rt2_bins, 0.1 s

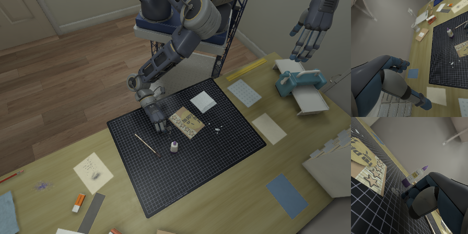R 727 60 12, 40 39 -83, 60 58 56, 0, tips 18 37 68, 15 38 104, 5 36 62, -8 34 56. L 532 373 355, 0 0 -100, -100 0 0, 81, tips 13 10 103, 18 -89 104, 3 -89 105, -11 -90 102. Camera 1008 152 666, -47 -9 -88, -26 97 5

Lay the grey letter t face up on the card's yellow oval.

0 129 120 127 128 128 128 255 128 128 128 128 128 128 128 128 128 128 128 128 128 128 128 128 128 128 0 128 128 128 128 128 128 128 128 128 128 128 128
